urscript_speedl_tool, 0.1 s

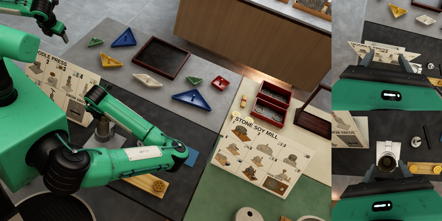R -108 1075 815, 8 96 28, 98 -2 -21, 66. L -352 911 1127, 14 92 37, 92 1 -38, 72. Base. Camera 1337, 13 76 63, 99 -17 0

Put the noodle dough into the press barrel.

speedl(in_tool([-0.005, 0.005, -0.002, 0.00, 0.00, 0.00]), a=5) # right
rq_move(79) # right
speedl(in_tool([0.000, 0.000, 0.000, 0.00, 0.00, 0.00]), a=5) # left
rq_move(89) # left
set_base([0.000, 0.000, 0.00])
